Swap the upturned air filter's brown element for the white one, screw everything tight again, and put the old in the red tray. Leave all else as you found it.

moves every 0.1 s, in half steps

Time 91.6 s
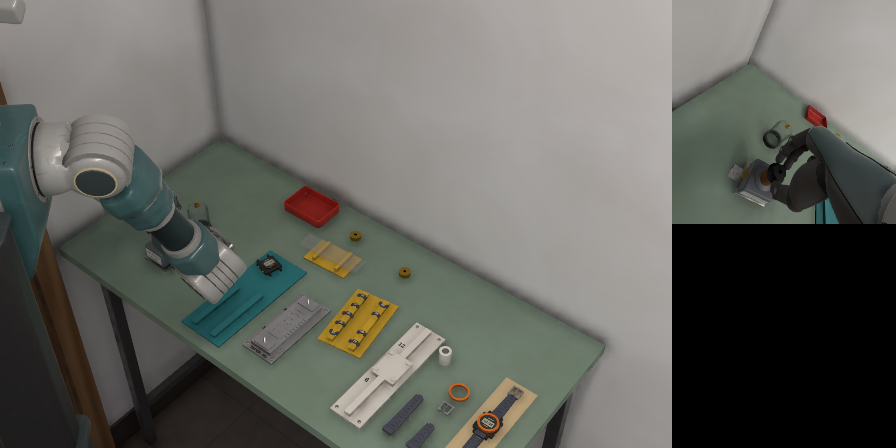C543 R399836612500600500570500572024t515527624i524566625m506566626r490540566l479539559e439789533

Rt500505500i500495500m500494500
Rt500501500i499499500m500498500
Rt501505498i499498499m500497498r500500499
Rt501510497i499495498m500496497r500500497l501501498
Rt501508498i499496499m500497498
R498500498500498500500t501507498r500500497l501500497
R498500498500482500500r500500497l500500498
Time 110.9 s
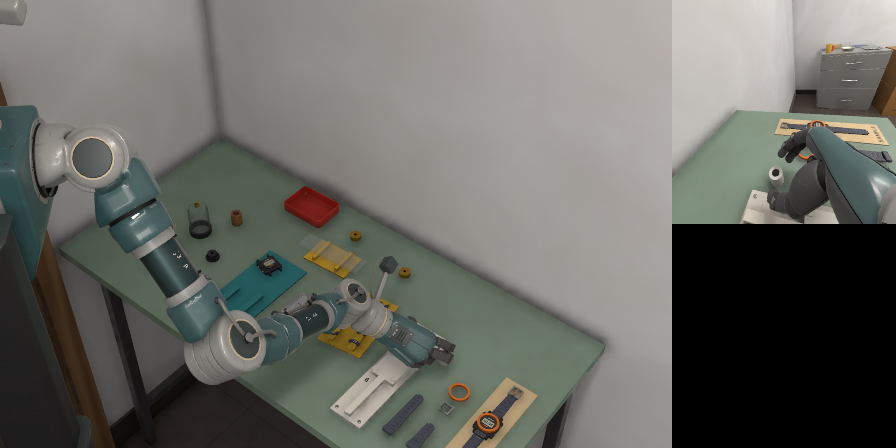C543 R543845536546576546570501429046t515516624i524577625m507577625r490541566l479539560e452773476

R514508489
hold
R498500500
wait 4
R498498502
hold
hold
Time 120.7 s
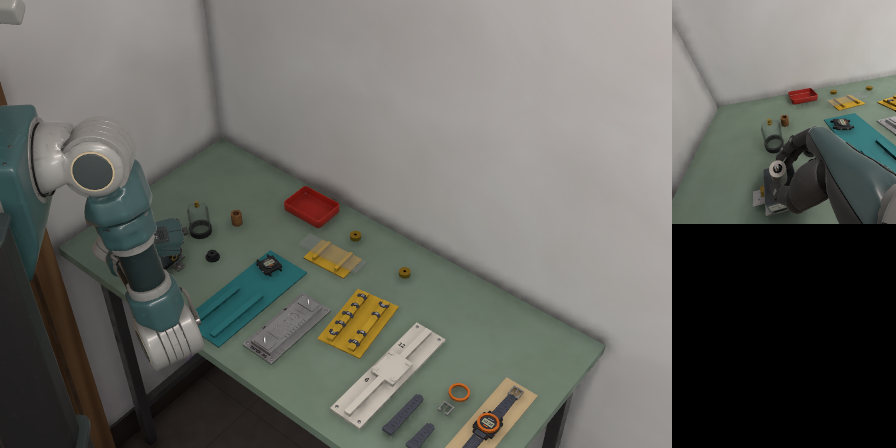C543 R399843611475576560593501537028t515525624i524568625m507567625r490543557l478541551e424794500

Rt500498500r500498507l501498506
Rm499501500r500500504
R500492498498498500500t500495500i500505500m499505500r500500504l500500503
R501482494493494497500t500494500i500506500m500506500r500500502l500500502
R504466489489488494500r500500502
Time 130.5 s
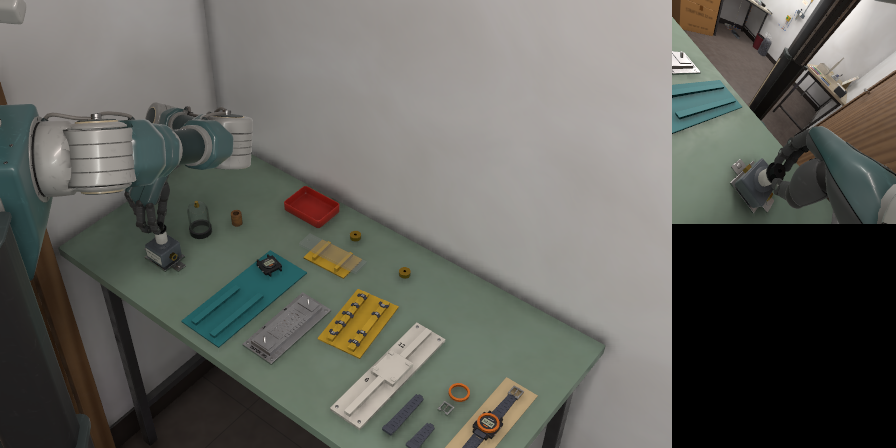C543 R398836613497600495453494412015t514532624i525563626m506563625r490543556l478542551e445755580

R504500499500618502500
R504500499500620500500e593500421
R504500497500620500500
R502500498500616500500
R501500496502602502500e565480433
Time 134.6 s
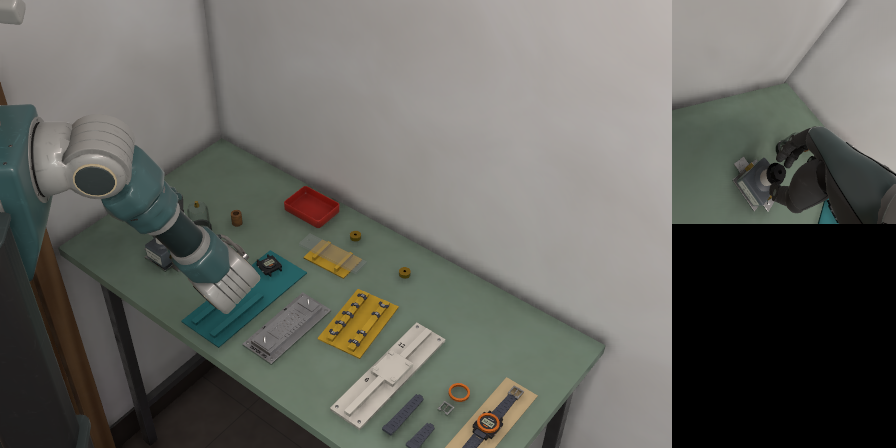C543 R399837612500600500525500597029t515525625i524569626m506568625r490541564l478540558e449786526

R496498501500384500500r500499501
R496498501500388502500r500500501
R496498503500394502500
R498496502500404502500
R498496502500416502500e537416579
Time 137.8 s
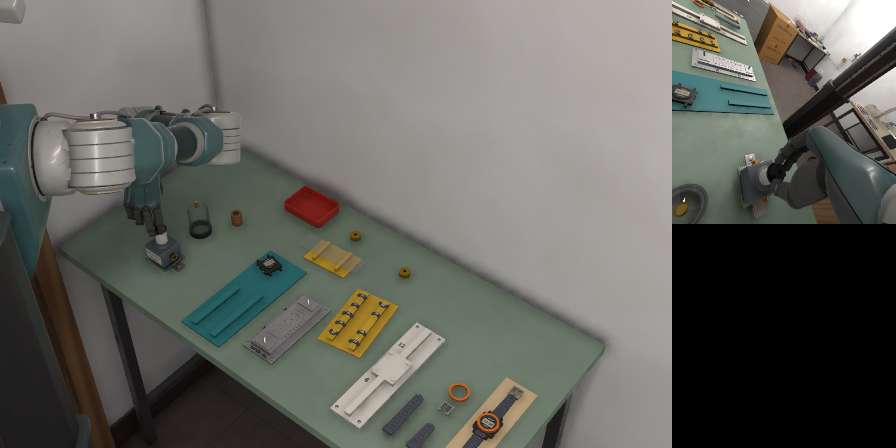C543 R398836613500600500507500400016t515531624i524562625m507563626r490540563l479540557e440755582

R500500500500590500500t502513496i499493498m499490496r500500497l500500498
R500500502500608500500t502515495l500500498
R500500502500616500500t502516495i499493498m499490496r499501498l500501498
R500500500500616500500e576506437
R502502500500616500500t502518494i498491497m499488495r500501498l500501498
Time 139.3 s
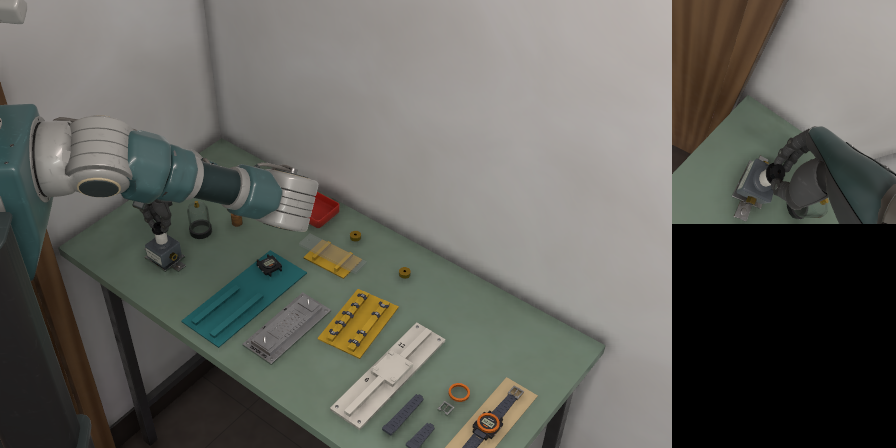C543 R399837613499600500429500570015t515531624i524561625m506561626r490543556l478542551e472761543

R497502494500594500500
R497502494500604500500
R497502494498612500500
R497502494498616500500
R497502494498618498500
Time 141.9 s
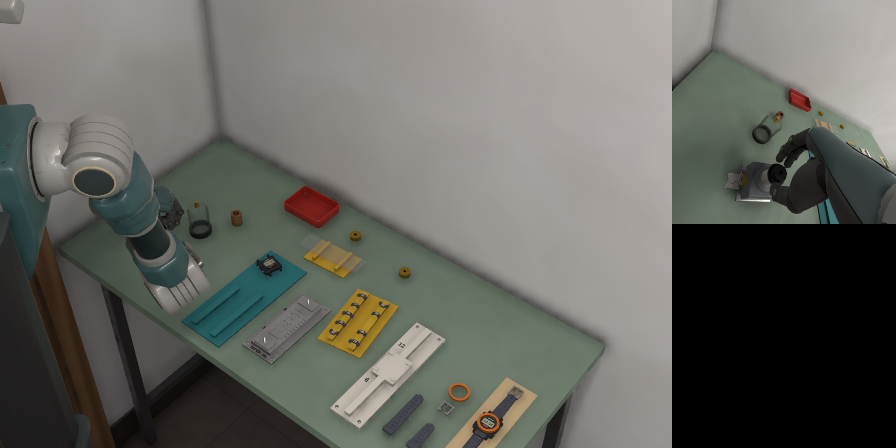C543 R399837612500600500583500556028t515525624i524568625m506569626r490541563l479539557e427794530

R498498500500374500500r500500502l500500502e649450482
R498498500500374500500r500499503
R496498503500374500500r500500502e642414518
R496498501502376502500r500500502
R496498501500378502500
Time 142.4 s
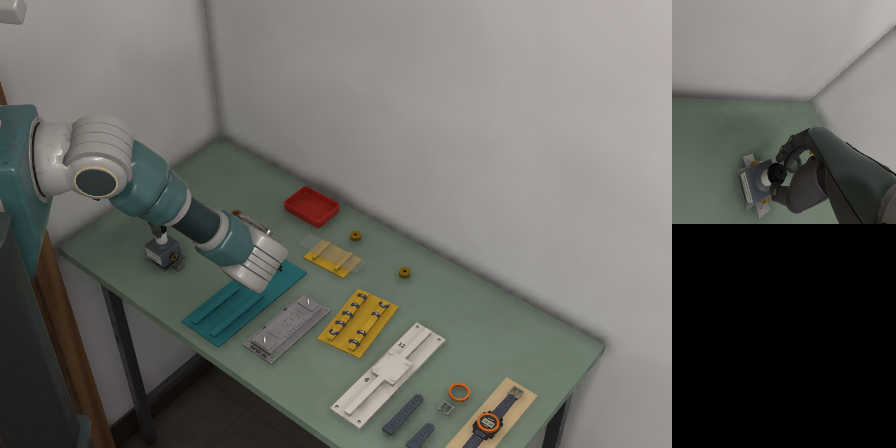C543 R399837612501600500489501599028t515525624i524568625m506569626r490541566l478539559e461777531

R498498500500392502500
R498496502500408502500
R498496500501418504500
R498496502500424502500e520430572
R501496504500428502500
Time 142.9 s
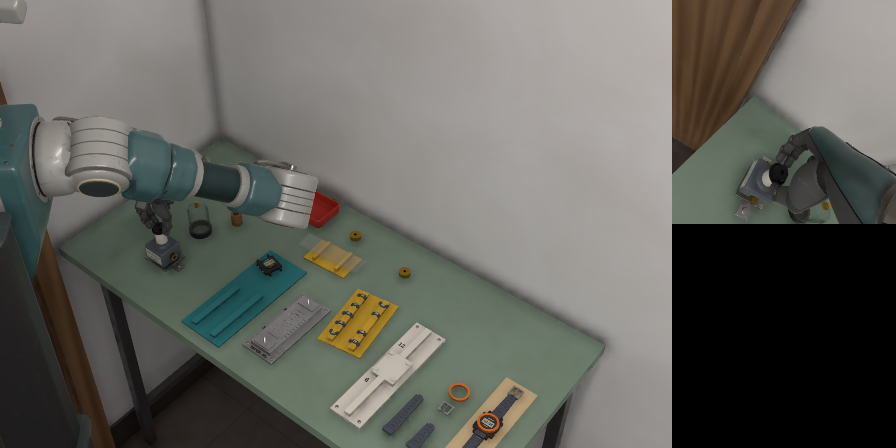C543 R399837613500600500420501561028t515525624i524568625m506569626r490541566l478539559e473757547

R498496502500430500500
R496496501500424502500
R494498499502412502500
R494496499502404502500
R494498499500392500500
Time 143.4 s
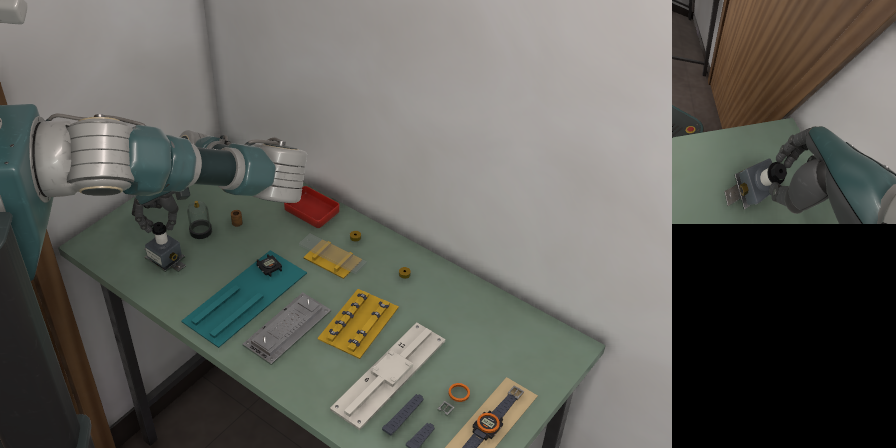C543 R399837613500600500400500504028t515525624i524568625m506569626r490541566l478539559e467756559

R495498497500382498500
R495498497500376500500e417502581
R497498494502374500500
R497498496502374498500
R497500494502378498500e420484564
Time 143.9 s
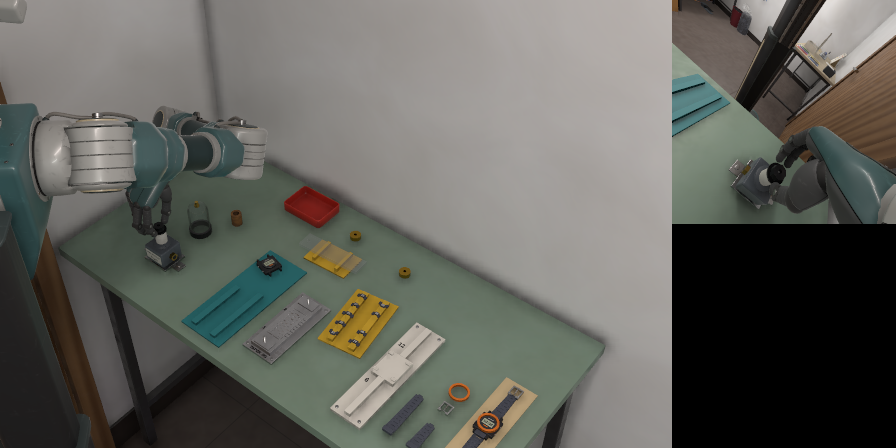C543 R398837613499600500445499417028t515525624i524568625m506569626r490541566l478539559e449756576

R499500496502396498500
R502500498502422498500
R501500496500456498500
R500498498500482498500
hold
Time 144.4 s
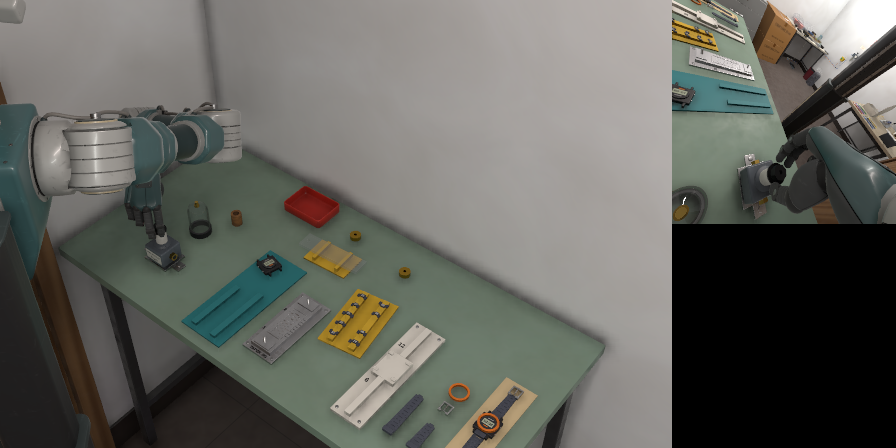C543 R398837612499600499510499401028t515525624i524568625m506569626r490541566l478539559e440754583

hold
hold
Rt500505500i499495500m500494499
Ri499490500
Rt500505500i500495500m500494500
Rt500505500i500495500m500495500
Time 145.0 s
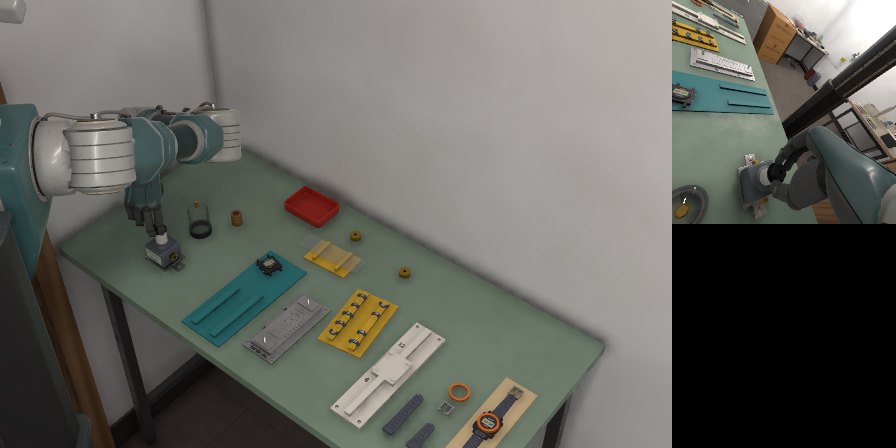C543 R398837613500600499510499401020t515529625i524563626m506563625r490541566l478539559e439754583

Rt500501499i500497499m500498500
Rt501508497i499495498m500497498r500500499
Rt501515495i498492497m500494496r500500497l501500497
Rt502521494i498489497m500491496
R498500498502510500500t502517495i499491497m500491496r500500497
R498500498502532500500t503517495i499490497r500500497l500500498
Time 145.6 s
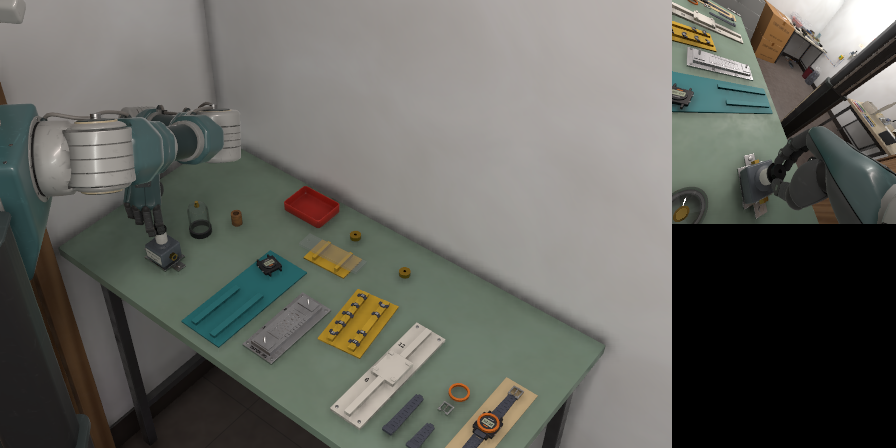C543 R398837613500600500506500400016t514531624i524561625m507563625r491540563l479539556e439754583

R500500498500564500500t503518494m499489495l500500498e529504482
R500500500500596500500i498490497r500500497l500501498
R500500500500616500500l501501498
R500500500500622500500r499500497l500501498e582508438
R500500500500624500500
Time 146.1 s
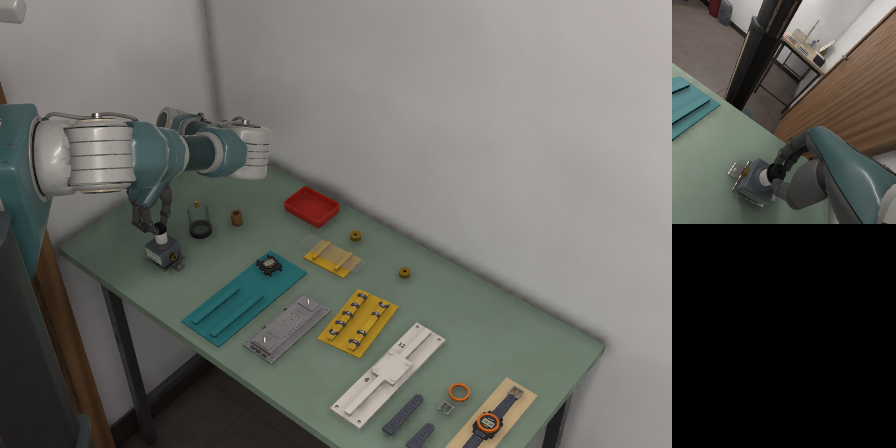C543 R398837613500600499427500432015t515531624i524561625m506562625r490540559l479541553e452756574

R502500500502626500500
R502500498502622500500r500501498l500501498e579490422
R502500498502612502500
R502502498500602500500
R500502498500592500500r500502499
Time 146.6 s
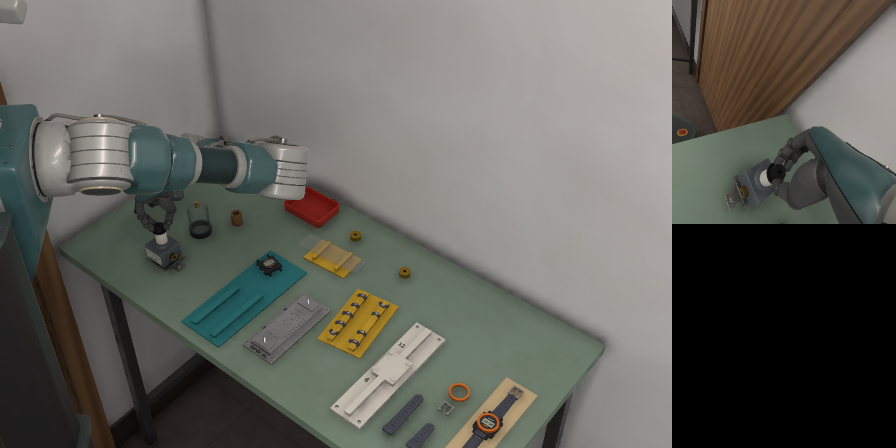C543 R399837613500600499402500522015t515531624i524561625m506562625r490541556l478542551e470754557

R499502496500582500500e526500456
R497502494500576500500e513532441
R497502494500576500500e499554429
R497502494500578500500
R497502494500578498500
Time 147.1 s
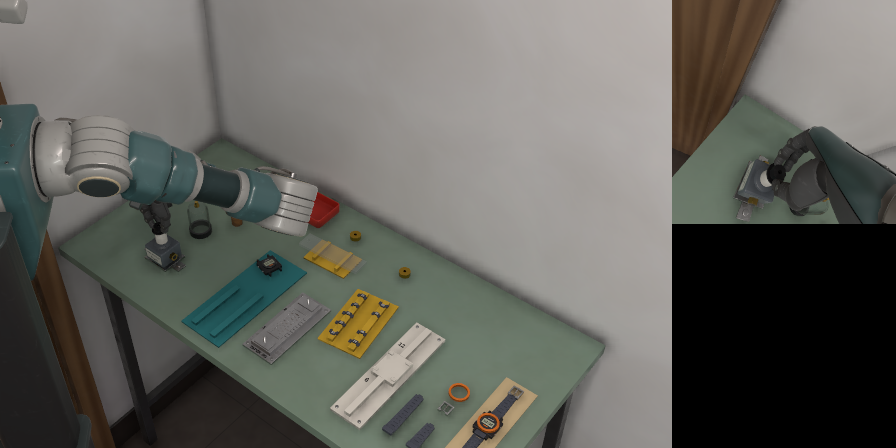C543 R399837613499600499437500578015t514531624i524560625m506562625r490543556l478542551e472761543

R497502494500586498500
R497502494500604498500
R497502494500618500500t505519494
R497502494500626500500
R497502494500626498500e363590477
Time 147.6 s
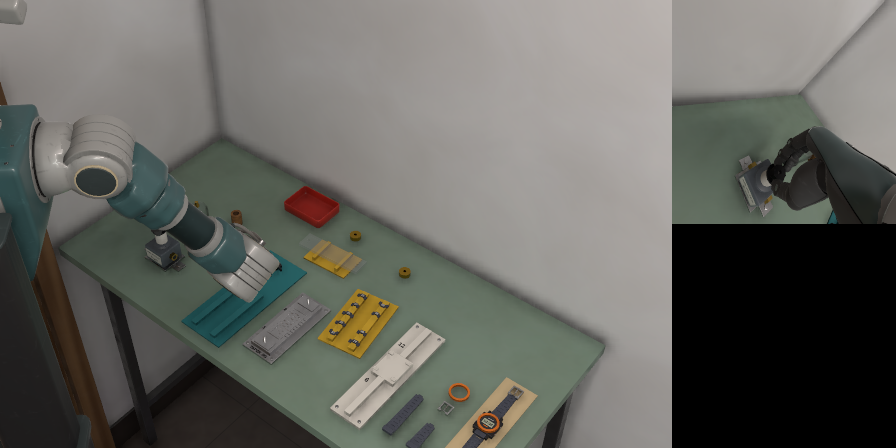C543 R399837613499600500514500599015t515531624i524560625m506562625r490543556l478542551e454783528

R497502496498626498500
R495502497498626498500
R495502497498626500500e351536530
R495502497498616500500
R493502497498592500500
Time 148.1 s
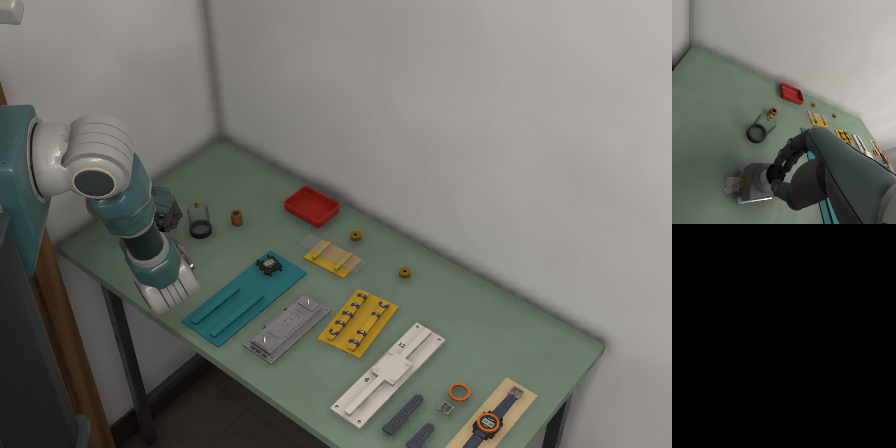C543 R399837612500600501596500528015t515530624i524560625m506561625r490543556l478542551e419795532

R493502497498562500500t502511497i499495499m500495498
R496502499498530500500t500501500i500499500m500499500
Rt500499500i500501500m500501500
Rt501499500i500502500m500502500
Rt501499500i500503500m500503500
R495500497t501498500i500503500m500503500
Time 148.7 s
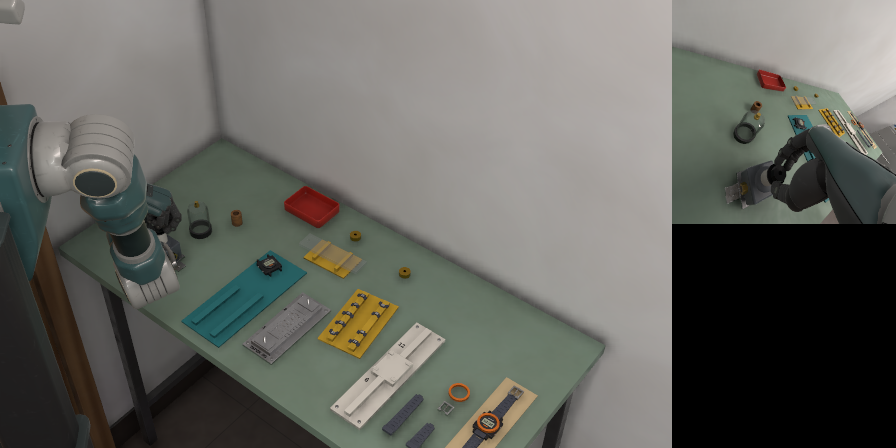C543 R399837612500600501600500508021t514527625i524562625m506564625r490543556l478542551e410795535

Rt501498500i500503500
Rt501498500i500503500
R497500496500490500500t501497500i500506500m500503500r500499501l500499501
R498500498500468500500i500504500r500497503
R500498500500438500500t500500499r500498506l500499504e571500478
R502498500500408498500t500501500r500499504
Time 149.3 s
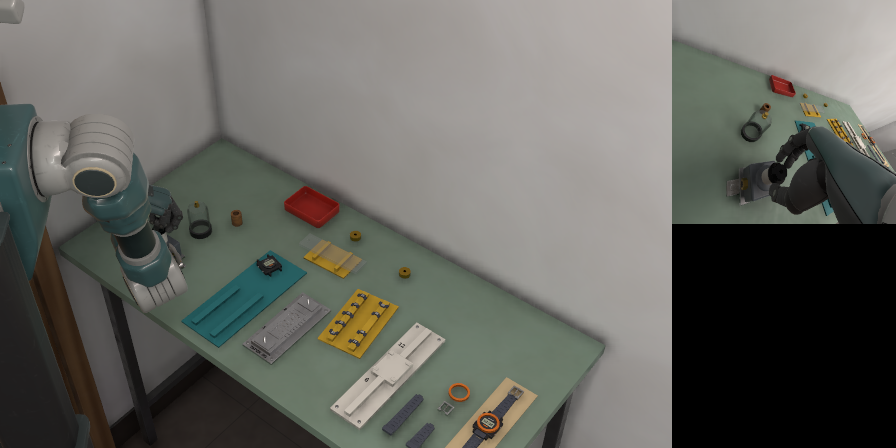C543 R398837612500600500597500522029t515524624i524568625m506568625r490541558l478541552e416795533

R504498499502388500500i499500500r500500503l501499506
R500500498502378500500r500500502e643462471
R498498500502378500500r500500502l501499504
R498498500500378500500r500500502
R496498501500378502500r500500502e636414521
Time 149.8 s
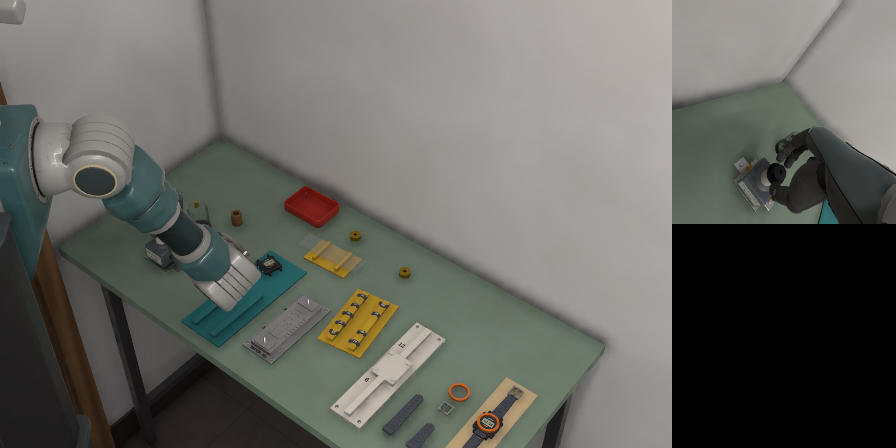C543 R399837612501600500527500596028t515525625i523568625m506568625r490540564l479539559e449786528

R496498501500376502500r500500502
R498498502502384502500r500500502
R498496502502396502500
R496496501500408502500
R498496502500416502500
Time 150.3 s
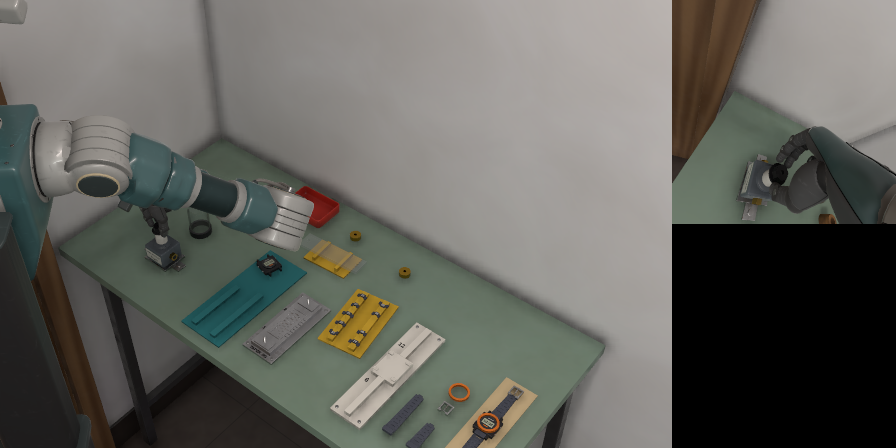C543 R399837612501600500437501578028t515525625i523568625m506568625r490540566l479539560e471763541

R500496502500424502500e517434570
R500496502500428502500
R498498502500428500500
R494498501500420500500
R494496499500412502500
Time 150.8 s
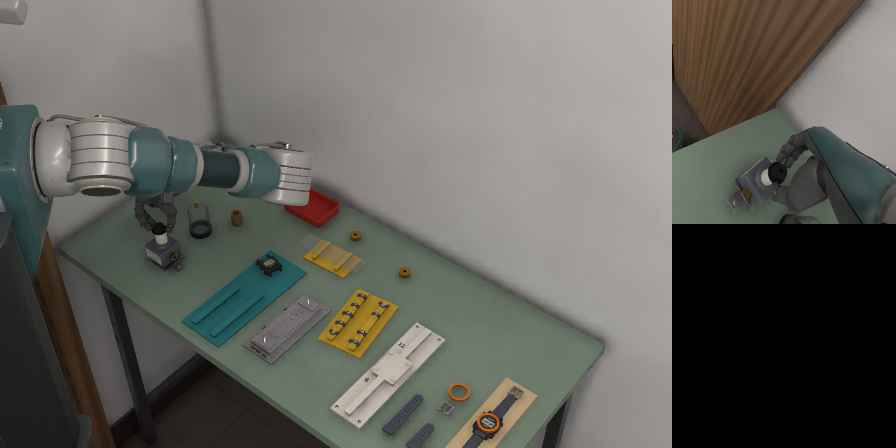C543 R399838613501600500403501523028t515525625i523568625m506568625r490540566l479539560e471754555

R494496499500402502500
R496498499502392502500
R493498497502382500500
R495498497502378500500e417500579
R495498497502378498500
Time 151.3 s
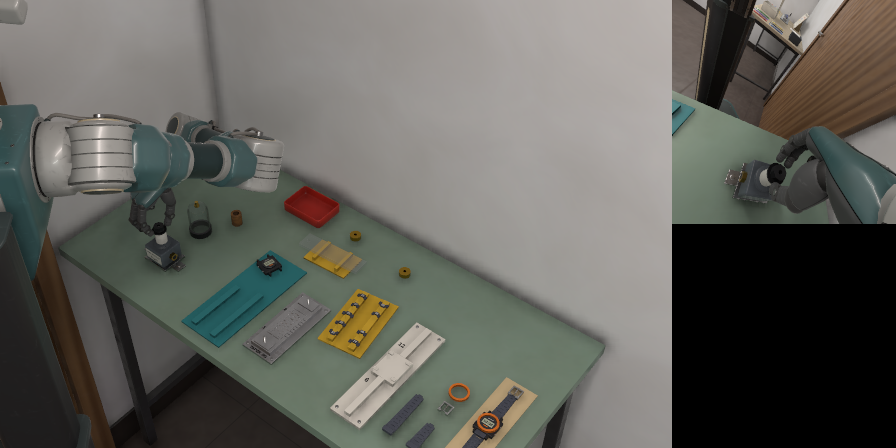C543 R398837613499600500424499435028t515525625i523568625m506568625r490540566l479539560e456757570

R497498496502378498500
R499500494501376496500e422484561
R501500494501376496500
R501498496502378498500e445478543
R499500496502378498500
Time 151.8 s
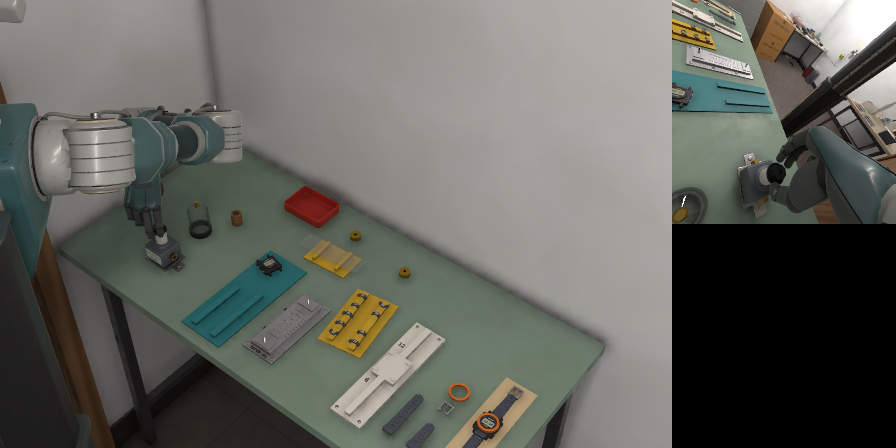C543 R398837612499600500518500402028t515525625i523568625m506568625r490540566l479539560e439754583

R500498498502390498500
R499500496502412498500
R499500496500444498500
R499500496500474498500
hold
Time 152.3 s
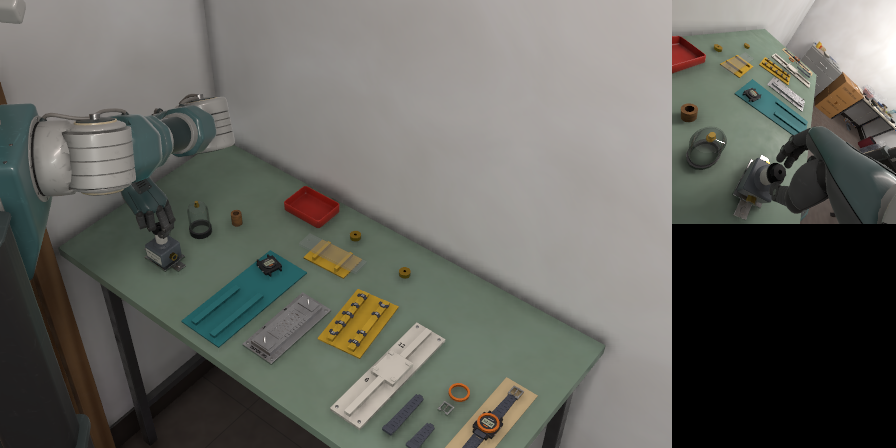C543 R398837612500600499574500432028t515525625i523568625m506568625r490540566l479539560e435751587

hold
R498498498t500503500i500498500m500498500
Rt500505500i500492500m500492500
Rt500505500i500491500m500496500
Rt500505500i500495500m500495500
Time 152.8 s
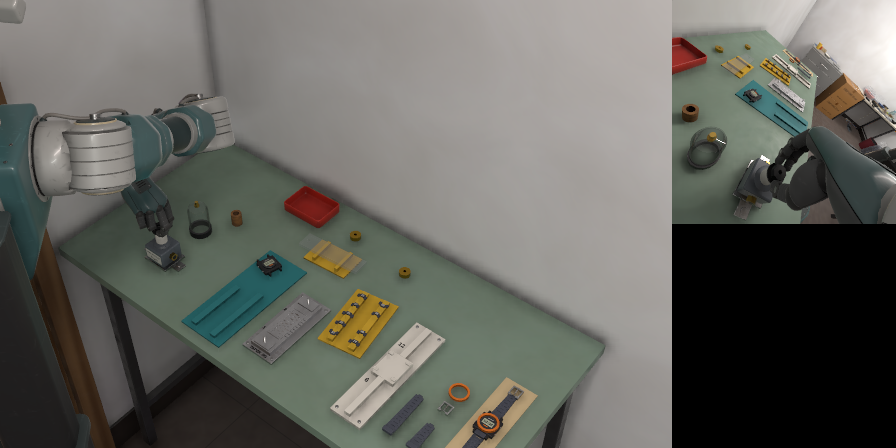C543 R399837612500600500574500433019t515528625i524562626m506563625r490540566l479539560e435751587

Rt500502500i500499500m500499500
Rt501510497i499495498m500496498r500500499l500500499
Rt502519494i499491497m500492497r500500497l500500497
Rt501517494i499492497m500492496l501500497
R498500498500504500500t502517494i499491497m500490496r500500497
R498500498500524500500t502517495r500500497l501501497
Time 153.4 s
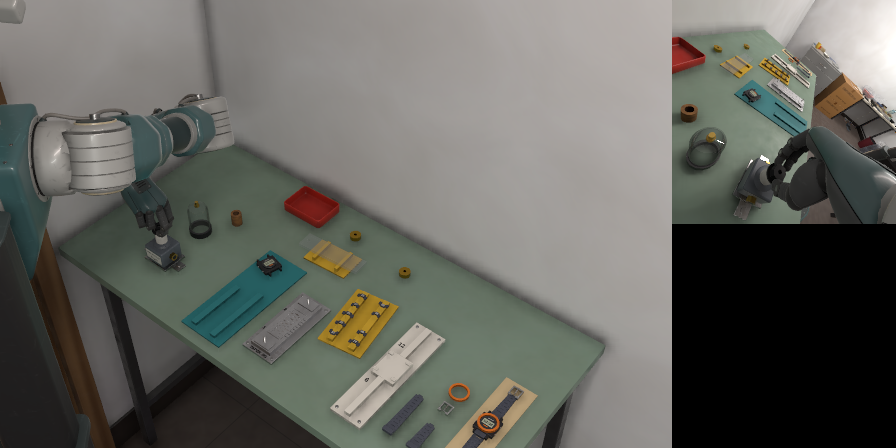C543 R398837612500600499573499431016t515531624i524561625m506562625r490540563l479539556e435751587

R498500498502550500500r500500497e503504495
R498500500502582500500r500500497l500500498
R498500500500606502500t503519494i498491497m499489496r500500497l500500498
R498500502500620502500t504522493i497490497m499488495l500500498
R500500502500624502500t504524491i497488496m499487494r500501498l500501498e553514468
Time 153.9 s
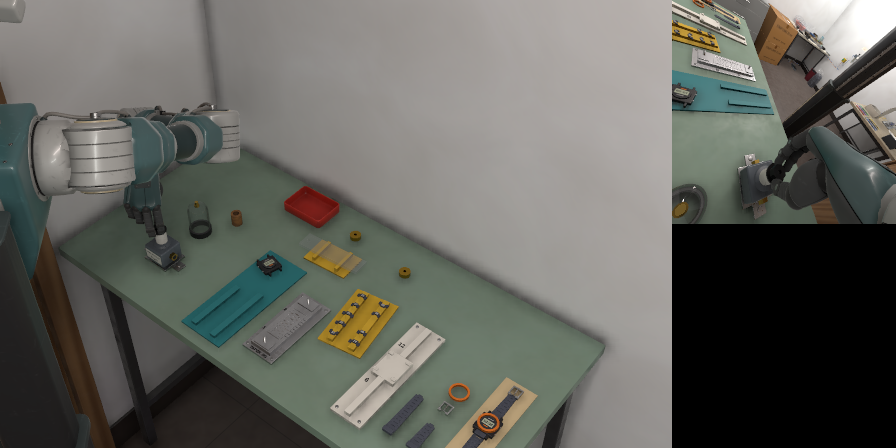C543 R398837612500600499501499400015t515531624i524561625m506562625r491540558l479540553e439754583

R500502502500624500500
R500502500500624500500r499501499l500501499
R502502500500624500500r499501499l500501499
R502502500502624500500e586502429
R502502498502624500500
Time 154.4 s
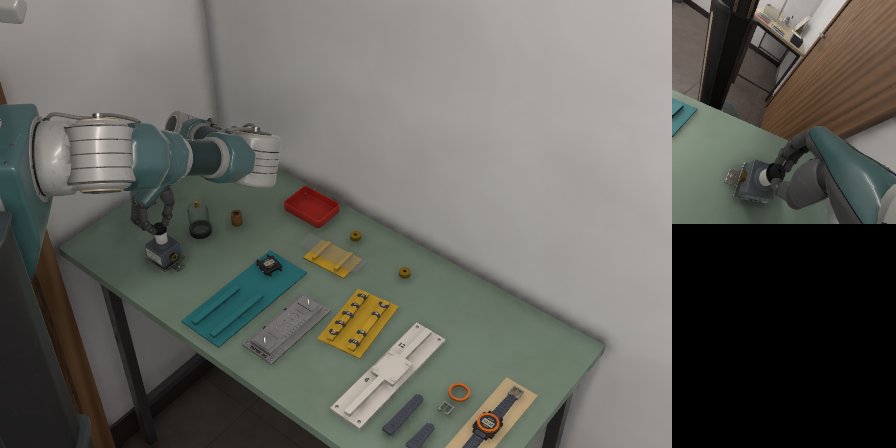C543 R398837613500600499413500451015t516531624i523561625m506561625r490541557l478541551e457757569

R502502498502622500500t502523492r500502499
R502502498500608500500
R501502496500594500500e548480452
R501502496500584500500
R499502494500580500500e526502454
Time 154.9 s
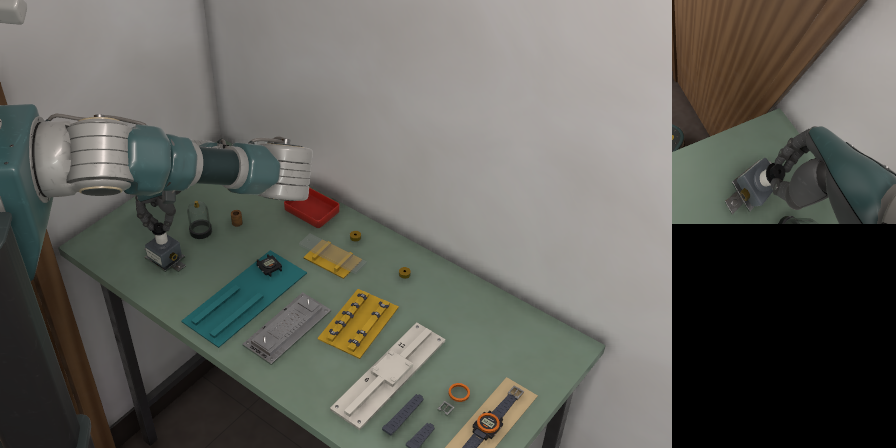C543 R399837613500600499406500535015t516531624i523561625m506561625r490543556l478541551e472753555

R499502494500576500500e510538435
R499502494500576498500
R497502493500580498500e487562429
R497502494500586498500
R497502494500590500500
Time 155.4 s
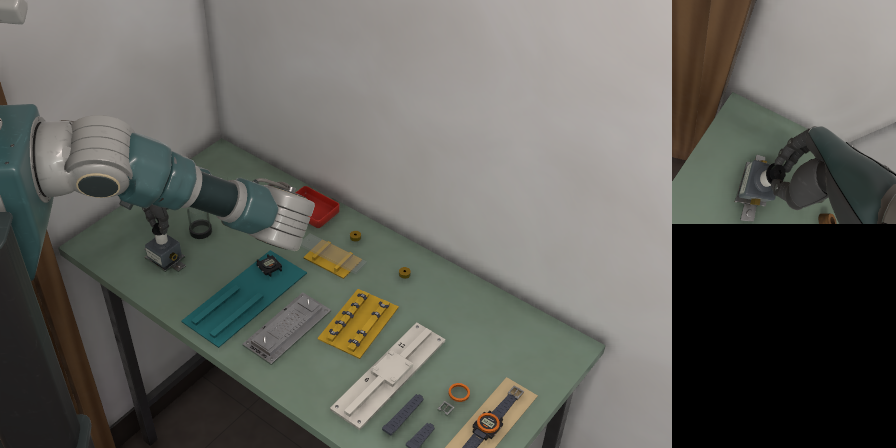C543 R399837613499600499450500587015t515531624i523561625m506561625r490543556l478541551e471765539

R497502494500602498500
R497502494500614498500
R497502494500612498500
R497502494500600498500
R497502494498586498500e405552493
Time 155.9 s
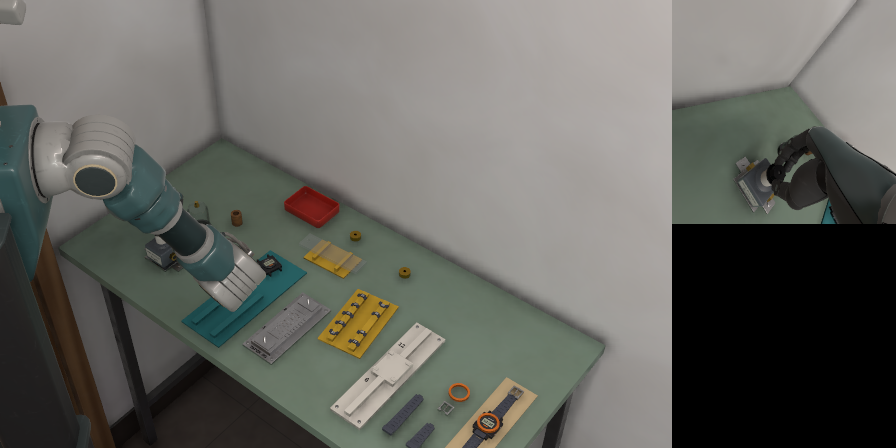C543 R399837612500600501536500593015t514531624i523561625m506561625r490543556l478541551e448787526

R497502496498574500500
R497502496498564500500
R497502494498558498500
R497502496498552498500
R497502496498546498500
